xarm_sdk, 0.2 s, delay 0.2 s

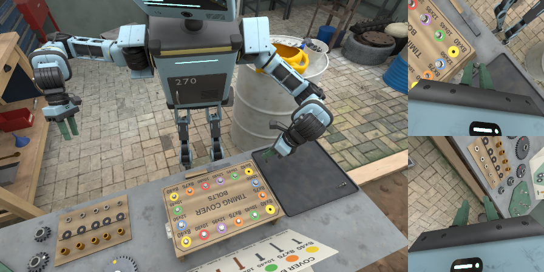R 344 -498 267, 43 0 -90, 89 -16 42, 33. L 450 242 167, -15 -45 -88, -76 62 -19, 15. Base. Camera 886 -35 838, -64 5 -77, 10 99 -2
right.set_servo_cartesian([343.7, -497.8, 266.9, 155.0, -4.1, 81.6])
right.set_gripper_position(254)
left.set_servo_cartesian([450.2, 241.7, 167.0, -168.1, -25.8, -134.5])
left.set_gripper_position(116)
base.move(0.0, 0.0, 0.0)

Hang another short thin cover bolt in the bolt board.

right.set_servo_cartesian([343.8, -497.8, 266.6, 155.1, -4.1, 81.6])
left.set_servo_cartesian([471.2, 209.1, 185.4, -170.5, -40.2, -124.3])
left.set_gripper_position(0)
